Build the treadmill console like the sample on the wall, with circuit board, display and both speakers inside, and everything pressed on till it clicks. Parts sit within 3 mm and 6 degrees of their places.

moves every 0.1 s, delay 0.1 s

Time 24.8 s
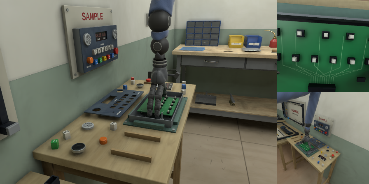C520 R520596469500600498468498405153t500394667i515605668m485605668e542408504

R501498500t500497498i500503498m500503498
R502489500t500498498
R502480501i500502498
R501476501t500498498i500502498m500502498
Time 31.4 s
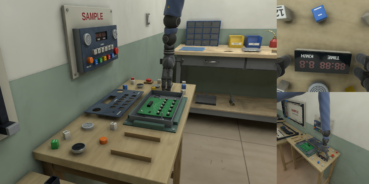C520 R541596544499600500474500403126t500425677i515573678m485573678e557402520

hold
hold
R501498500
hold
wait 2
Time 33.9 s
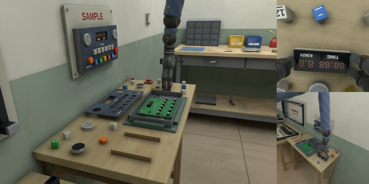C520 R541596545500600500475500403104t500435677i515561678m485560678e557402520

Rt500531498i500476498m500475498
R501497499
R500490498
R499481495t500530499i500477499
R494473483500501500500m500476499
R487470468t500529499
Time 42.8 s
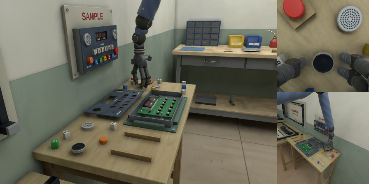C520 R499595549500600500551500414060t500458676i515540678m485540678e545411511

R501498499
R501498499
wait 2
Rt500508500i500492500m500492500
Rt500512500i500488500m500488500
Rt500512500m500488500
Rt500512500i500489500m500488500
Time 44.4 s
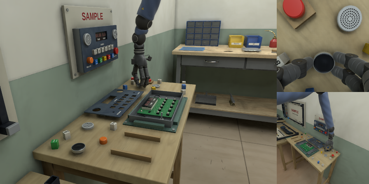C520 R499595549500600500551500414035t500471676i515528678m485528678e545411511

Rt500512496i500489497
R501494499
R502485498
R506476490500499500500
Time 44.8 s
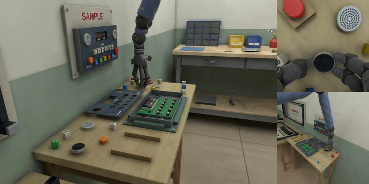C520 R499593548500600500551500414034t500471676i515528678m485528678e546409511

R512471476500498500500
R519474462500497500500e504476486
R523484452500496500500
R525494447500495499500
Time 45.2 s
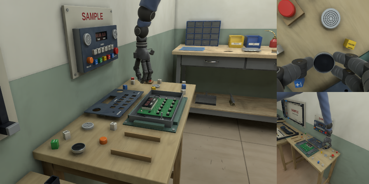C520 R505583536499600500554501416034t500471676i515528678m485528678e550395505

R525498446499495499500
R524499448499496500500
R524500452499496500500
R520501461499496499500
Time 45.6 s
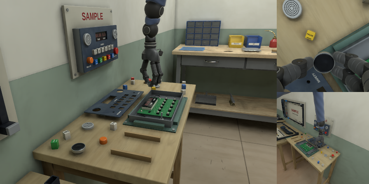C520 R515583512499600500560501420034t500471676i515528678m485528678e551390501

R514503473500497499500
R508504485
R504502495
R502499499499500500500
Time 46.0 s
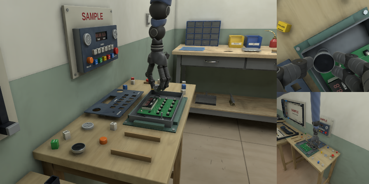C520 R520584502500600501563501422034t500471676i515528678m485528678e550391500

hold
hold
hold
R500500502500500499500
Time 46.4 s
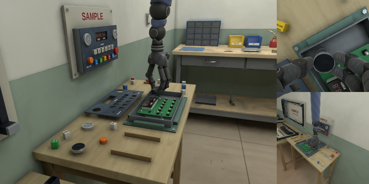C520 R520585502500600500563500422034t500471676i515528678m485528678e550391500

R499502503
R500502502
R501501501
R502501500
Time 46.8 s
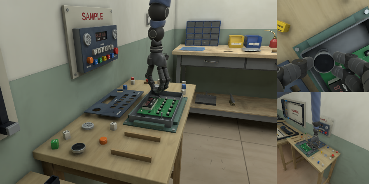C520 R520586503501600500563499422034t500471676i515528678m485528678e549393500

R502502500
R501503500
R501505500
R501506500
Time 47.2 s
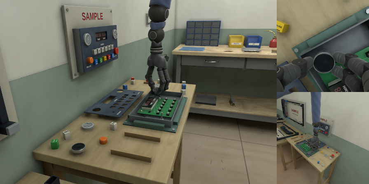C520 R520588503501600500563499422034t500471676i515528678m485528678e548395501

R501506500
R502506500
R502506500
hold
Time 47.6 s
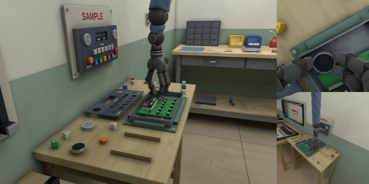C520 R520591503501600500563499422034t500472676i515528678m485528678e547397502

hold
hold
R500500500t500506499i500494499m500495499
Rt500499500i500499500m500499500
Rt500498500i500501500m500502500
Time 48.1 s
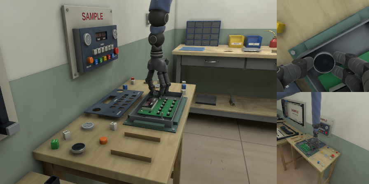C520 R520592502501600500563499422035t500471676i515529678m485528678e546398502

R500499501t500497500i500503500m500503500
R500492501t500496500i500503500m500504500
R500483501
R501478500t500496500
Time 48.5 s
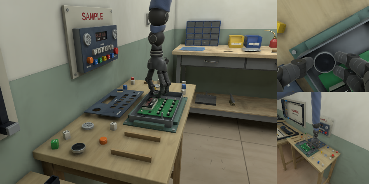C520 R520589503501600500563500422041t500469676i515532679m485532678e548395501

R502479500
R502487500e501495495
Rt500499501
R500499501
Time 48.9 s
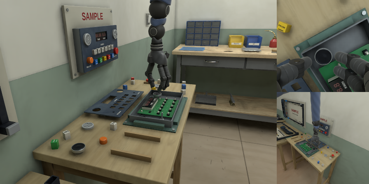C520 R520583502501600500563499422044t500467676i515533679m485533678e550390499

hold
hold
hold
hold
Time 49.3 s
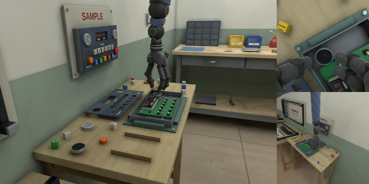C520 R520584503501600500563499422044t500466677i515533679m485533678e550390499

R503498500
hold
hold
hold
R496495493t500492500i500508500m500508500
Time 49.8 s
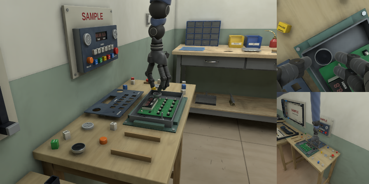C520 R520583503501600500563499422044t500466677i515533679m485533678e550390499

R491492483
R483493469
R475496456
R470498449500499500500
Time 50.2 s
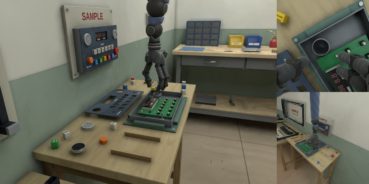C520 R514581492501600500563499422059t500459677i515540679m485540678e548390497

R468499447e483517490
R468499446
R468498446
R468497446500499501500
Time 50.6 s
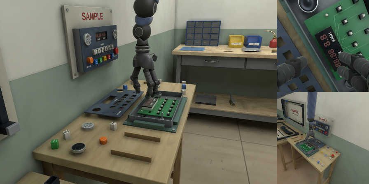C520 R499582468501600500563499423060t500458677i515540679m485541678e542397493

R469498447e479526488
R468498447e478528485
R469498448e478529484
R472498452
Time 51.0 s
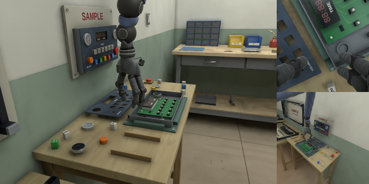C520 R484581444501600500564500423060t500458677i515540679m485541678e533407486

R474498457e482531490
R477498461e484530490
R478497463
R480498466500499501500
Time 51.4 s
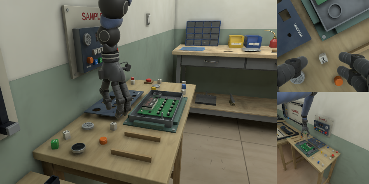C520 R472581425501600500564500423060t500458677i515540679m485541678e526417480

R480498466
R479497465
R478498463e487508460
R479501464e488507456
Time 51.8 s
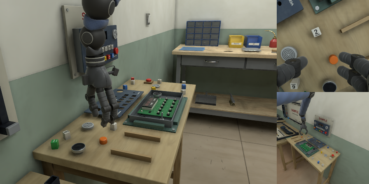C520 R462581409501600501565500424060t500458677i515541679m485541678e521420465

R480505466e489507452
R481508467e490512454
R485511475e492516465
R492516486
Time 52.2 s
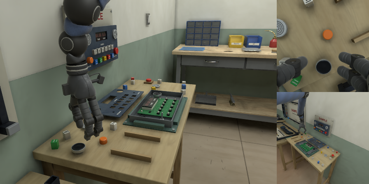C520 R453585393501600501565500424060t500458677i515541679m485541678e517424446

R497512495
hold
hold
hold
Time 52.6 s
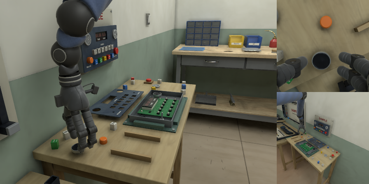C520 R451590391501600500565500424060t500458677i515541679m485541678e516426443

R499500499
R495503498
R496510499
R500516500
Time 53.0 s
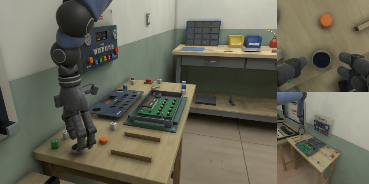C520 R449591390500600500565500424060t500458677i515541679m485541678e515428441

R502511502
hold
R502497500
hold
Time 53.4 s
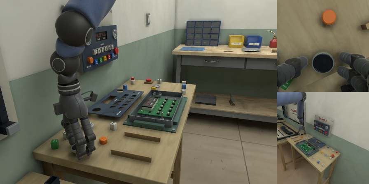C520 R449596390501600500565500424060t500458677i515541679m485541678e515431441

Rt500505500i500495500m500495500
Rt500512500i500487500m500488500
Rt500512500m500488500
Rt500513500i500487500m500487500
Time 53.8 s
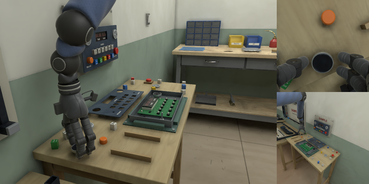C520 R449596390500600500565500424046t500465677i515533679m485534678e515431441

Rt500504500i500497500m500497500
Rt500504498i500496498m500498499
Rt500509496i500492497m500494497
Rt500514495i500488496m500490497
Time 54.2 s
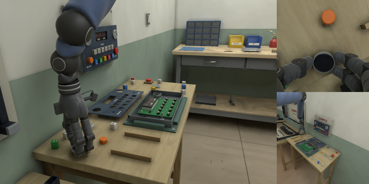C520 R449596390500600500565500424036t500470677i515529678m485529678e515431441

Ri500489497
Rt500511497i500490497m500492498
Rt500509498i500492498m500494499
hold
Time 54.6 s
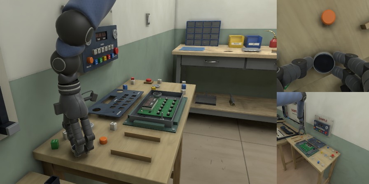C520 R449596390500600500565500424035t500471676i515528678m485528678e515431441

hold
R502489501500499501500
R504479503500498501500
R510471509500495500500e504489518
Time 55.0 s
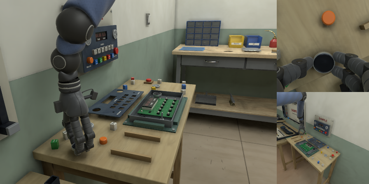C520 R450592391499600500566500425035t500471676i515528678m485528678e515427443

R517466515500491500500m500493498
R524473524500487500500t500511497i500490498m500492498
R530484530500483500500t500513496i500489497m500491497e509480522
R535492535500480499500e511474512
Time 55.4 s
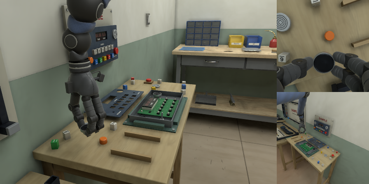C520 R457582399499600500577500436035t500471676i515528678m485528678e519420454

R539495539501478499500e512475513
R541498541501477500500e512481520
R542499542500476500500i500489497e512483521
R542498543500475499500e512482517
